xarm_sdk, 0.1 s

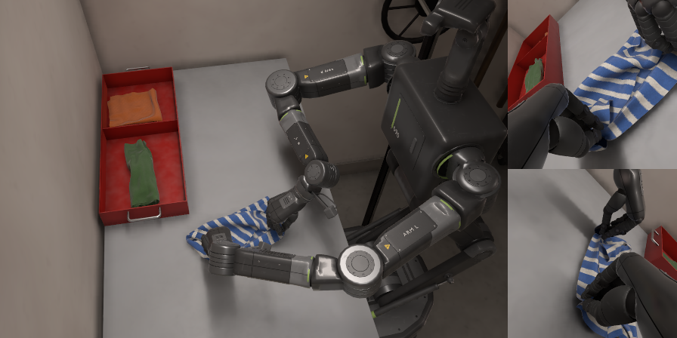R 419 68 41, 5 1 -100, 99 14 5, 0, tips 15 41 124, 22 50 125, 3 47 126, -13 47 122, -28 49 109. L 586 106 41, 0 -6 -100, -1 100 -6, 0, tips 14 -43 123, 22 -51 126, 3 -47 126, -13 -47 121, -28 -49 109. Base. Camera 647 752 1234, -13 -60 -79, -98 21 0
right.set_servo_cartesian([418.9, 67.5, 41.0, 177.2, -0.2, 98.1])
right.set_gripper_position(0)
right.move_thumb(14.5, 41.0, 123.7)
right.move_index(21.5, 49.5, 125.4)
right.move_middle(3.2, 47.1, 125.5)
right.move_ring(-12.7, 46.6, 121.8)
right.move_little(-27.6, 48.8, 109.3)
left.set_servo_cartesian([586.0, 105.7, 40.6, -176.8, 0.2, -179.2])
left.set_gripper_position(0)
left.move_thumb(14.1, -42.5, 123.0)
left.move_index(21.9, -50.7, 125.8)
left.move_middle(2.9, -46.8, 125.5)
left.move_ring(-12.7, -46.6, 121.2)
left.move_little(-27.9, -48.7, 109.1)
base.move(0.0, 0.0, 0.0)

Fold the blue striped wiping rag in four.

right.set_servo_cartesian([419.2, 65.0, 56.5, 176.4, -0.1, 98.7])
right.move_thumb(20.6, 79.4, 100.7)
right.move_index(18.2, 26.9, 113.5)
right.move_middle(5.7, 35.1, 118.2)
right.move_ring(-12.7, 47.3, 121.8)
right.move_little(-27.5, 49.6, 109.3)
left.set_servo_cartesian([585.4, 103.4, 55.9, -176.0, 0.0, -178.1])
left.move_thumb(21.2, -78.7, 100.9)
left.move_index(18.0, -25.4, 113.5)
left.move_middle(5.6, -35.8, 118.9)
left.move_ring(-12.7, -47.3, 121.6)
left.move_little(-27.6, -49.5, 109.1)
base.move(0.1, 0.0, 0.0)
